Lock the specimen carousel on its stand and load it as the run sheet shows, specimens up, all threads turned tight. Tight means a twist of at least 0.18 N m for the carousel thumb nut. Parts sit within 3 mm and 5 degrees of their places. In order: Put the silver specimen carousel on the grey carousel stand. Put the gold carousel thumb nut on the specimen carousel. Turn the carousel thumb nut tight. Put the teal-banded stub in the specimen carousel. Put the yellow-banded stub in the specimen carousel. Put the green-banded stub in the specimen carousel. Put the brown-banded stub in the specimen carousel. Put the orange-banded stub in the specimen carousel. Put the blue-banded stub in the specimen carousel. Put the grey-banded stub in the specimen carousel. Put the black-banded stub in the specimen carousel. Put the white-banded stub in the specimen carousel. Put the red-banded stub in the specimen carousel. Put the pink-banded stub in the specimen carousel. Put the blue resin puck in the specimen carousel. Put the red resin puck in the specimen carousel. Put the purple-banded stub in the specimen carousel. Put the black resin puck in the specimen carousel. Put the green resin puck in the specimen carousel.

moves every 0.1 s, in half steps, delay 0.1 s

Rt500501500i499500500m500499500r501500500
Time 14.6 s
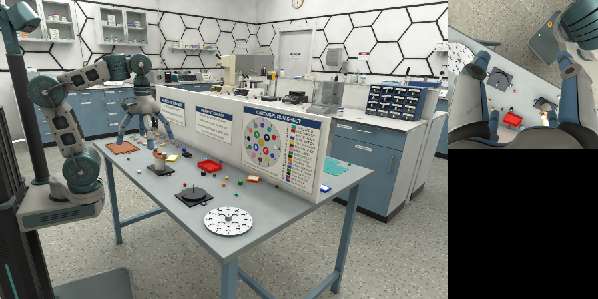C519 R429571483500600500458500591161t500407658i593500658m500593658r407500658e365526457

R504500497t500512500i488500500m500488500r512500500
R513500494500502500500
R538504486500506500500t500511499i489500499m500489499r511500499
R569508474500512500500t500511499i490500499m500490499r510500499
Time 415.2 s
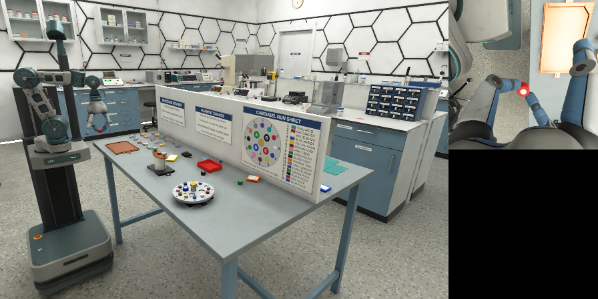C519 R324597611499600500599501490020t500481657i617500644m500519657r383500644e260526580

B505501503
B503501500
B506501501
B512501502
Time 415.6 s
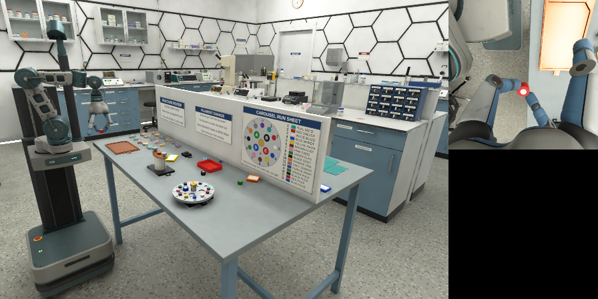C519 R327597609499600500600501492020t500481657i617500644m500519657r383500644e263526578

B518501499
B524500495
B530500493
B536500492
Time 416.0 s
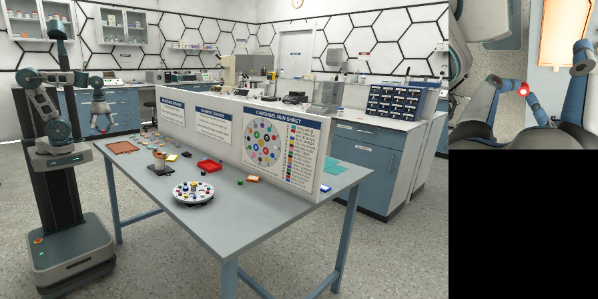C519 R332597605500600500600500493020t500481657i617500644m500519657r383500644e268526573

B541500491
B545499490
B549499490
B554498492
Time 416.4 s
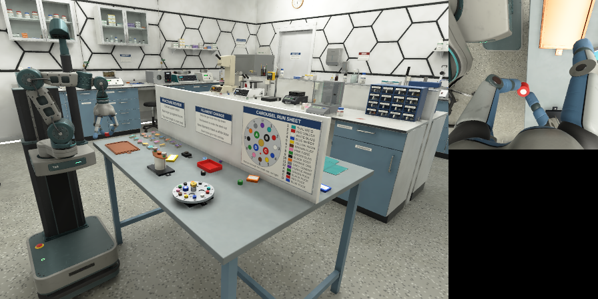C519 R344597592500600500600500493020t500481657i617500644m500519657r383500644e280526559

B558498493
B562498495
B565498497
B567498498
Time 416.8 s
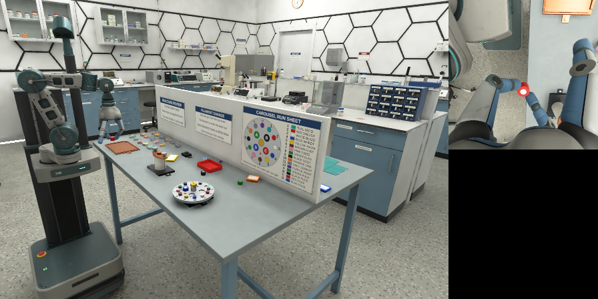C519 R360597571500600500600500492020t500481657i617500644m500519657r383500644e295526540

B569498499
B571498501
B572499502
B572499503
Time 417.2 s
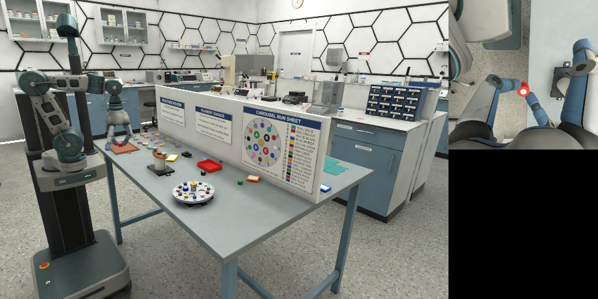C519 R379597547499600500600501491020t500481657i617500644m500519657r383500644e314526516

B572499502
B573499502
B572499502
B570499502
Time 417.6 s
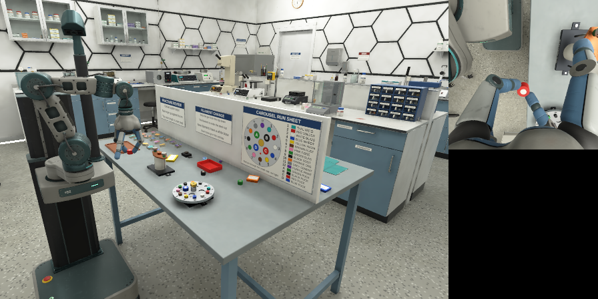C519 R399597522499600500600501492020t500481657i617500644m500519657r383500644e335526491

B568499502
B566500503
B564500503
B561500501
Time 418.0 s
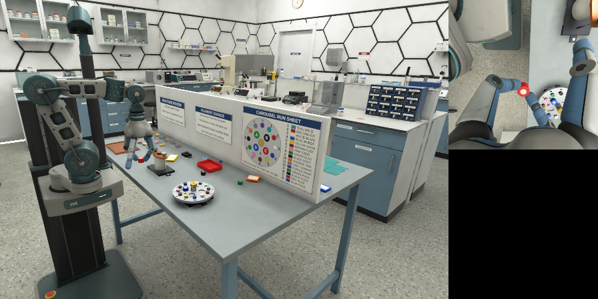C519 R419597499499600500600501492020t500481657i617500644m500519657r383500644e354526468

B557500500
B552500500
B548500500
B544500500
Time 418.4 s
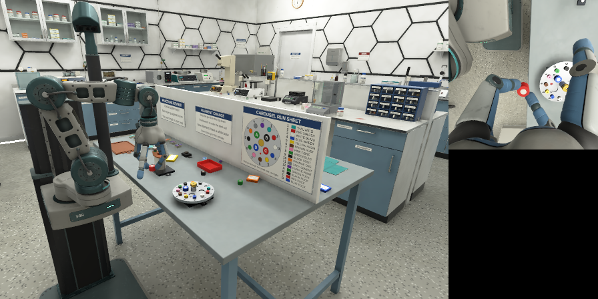C519 R435597479499600500600501492020t500481657i617500644m500519657r383500644e370526448

B539500500
B533500500
B528500500
B523500500
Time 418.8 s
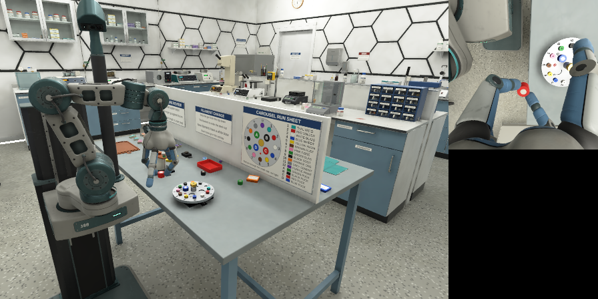C519 R446597466499600500600501492020t500481657i617500644m500519657r383500644e381526434

B517500500
B510500500
B504500499
hold
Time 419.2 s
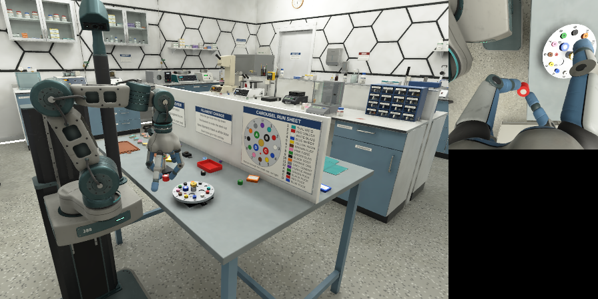C519 R451597460499600500600501492020t500481657i617500644m500519657r383500644e386526429

hold
R505498507 B500500500
R513502520
R532528547
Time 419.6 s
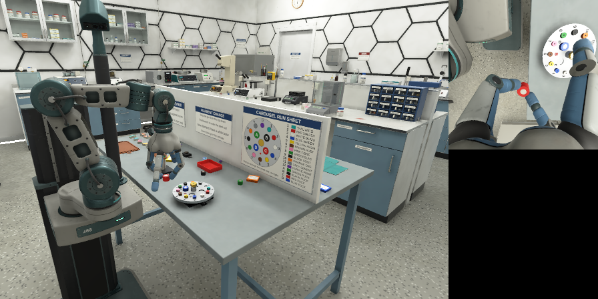C519 R451597460500600500600501492020t500481657i617500644m500519657r383500644e387526429

R551556575
R564580595500502500500
R567592598
R554590580
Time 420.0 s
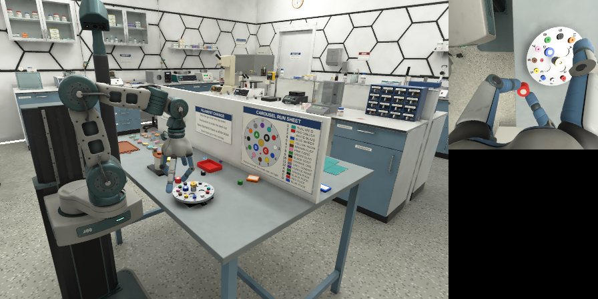C519 R461607474499600500600501492020t500481657i617500644m500519657r383500644e402523438

R537576555
R519550527
R508526509
R500510502
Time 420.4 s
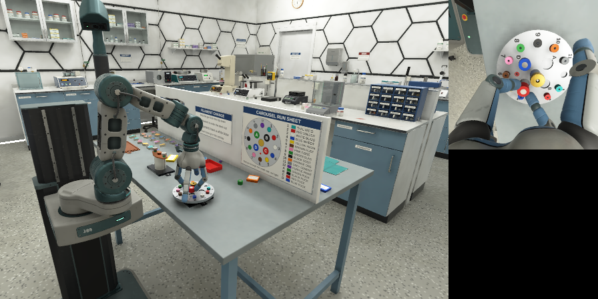C519 R470623487499600500600501491020t500481657i617500644m500519657r383500644e418524451

hold
hold
hold
hold
R500502498
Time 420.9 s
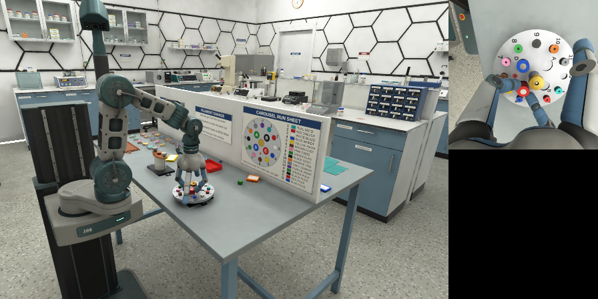C519 R470624487499600500600501491020t500481657i617500644m500519657r383500644e418524451

R500506498
R498508500
R498510500
R500510500
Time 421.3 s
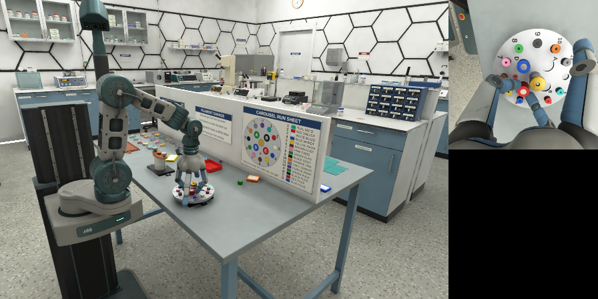C519 R470626487499600500600501491020t500481657i617500644m500519657r383500644e419524452

R500508500
R500506500
R500506500i505500496r498500498
R500500500
Rt500505498i505500496m500491496
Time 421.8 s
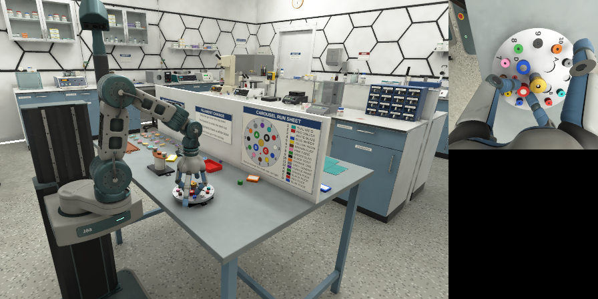C519 R470627487500600500600501491020t500481657i618500643m500519657r383500644e419524452

Ri504500496r498500498
Ri503500497
Ri503500497
hold
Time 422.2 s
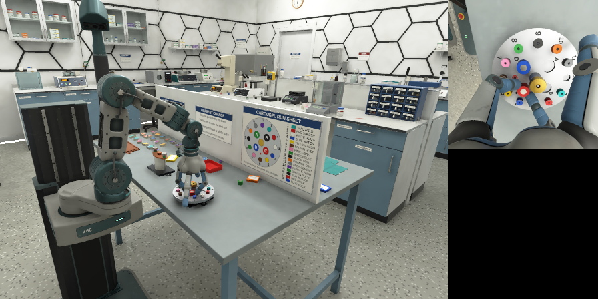C519 R470627487499600500600501491020t500481657i623500638m500520657r380500642e419524452

Rt500505498i502500498m500492496r498500499
Rt500502499i501500500m500496498r499500499
Rt500499500i499500501m500501500r501500500
Rt500497500m500502500r501500501
Rt500496500m500503500
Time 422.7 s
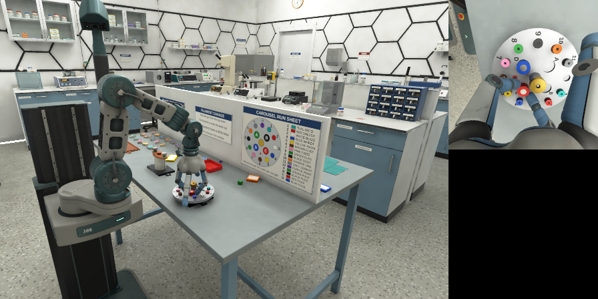C519 R470627487499600500600501491022t500480657i625500637m500521657r380500642e419524452

Rr501500501
Rr500500501
Rm500502500
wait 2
R500492500
R500480500
